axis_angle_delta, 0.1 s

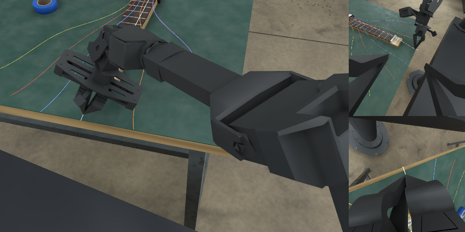R 303 73 879, -9 44 -89, -17 88 45, 0. L 264 241 1023, 37 -69 -62, -90 -42 -8, 66. Camera -27 -251 1380, 58 25 -77, 39 -92 0

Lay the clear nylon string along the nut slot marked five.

right position: 0.0 0.1 0.0
left position: 0.0 0.0 0.0; rotation: 0.17 -0.76 0.63 0.1
